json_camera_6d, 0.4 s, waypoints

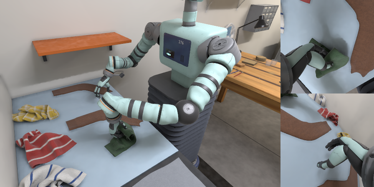R -223 6 1018, -4 84 53, -71 35 -61, 53, tips 12 6 104, 18 72 105, 4 72 105. L -77 170 789, 57 32 76, 54 -84 -6, 10, tips 13 -29 104, 18 -51 104, 3 -52 104. Base. Camera 1414, 3 -84 -53
{"right": {"position": [-0.223, 0.006, 1.018], "rotation": [0.698, 0.407, -0.589, -0.714, 0.348, -0.607], "gripper": 0.053, "thumb": [0.012, 0.006, 0.104], "index": [0.018, 0.072, 0.105], "middle": [0.004, 0.072, 0.105]}, "left": {"position": [-0.077, 0.170, 0.789], "rotation": [-0.618, -0.441, 0.651, 0.540, -0.840, -0.056], "gripper": 0.010, "thumb": [0.013, -0.029, 0.104], "index": [0.018, -0.051, 0.104], "middle": [0.003, -0.052, 0.104]}, "base": [0.000, 0.000, 0.000]}

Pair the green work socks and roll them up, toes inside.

{"right": {"position": [-0.224, 0.006, 1.018], "rotation": [0.699, 0.406, -0.589, -0.714, 0.348, -0.607], "gripper": 0.053, "thumb": [0.012, 0.006, 0.104], "index": [0.018, 0.072, 0.105], "middle": [0.004, 0.072, 0.105]}, "left": {"position": [-0.086, 0.177, 0.788], "rotation": [-0.651, -0.421, 0.631, 0.460, -0.881, -0.113], "gripper": 0.000, "thumb": [0.014, -0.040, 0.100], "index": [0.017, -0.045, 0.102], "middle": [0.004, -0.048, 0.104]}, "base": [0.000, 0.000, 0.000]}
